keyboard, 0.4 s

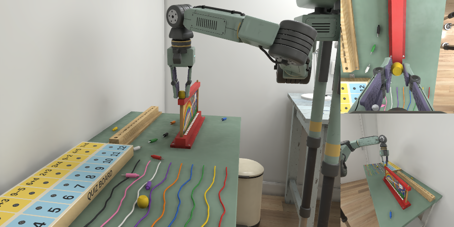R 39 190 1100, 3 99 12, 98 0 -22, 23. Base. Camera 1145, 0 23 97, 100 0 0

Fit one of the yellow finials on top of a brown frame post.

> f8 x23
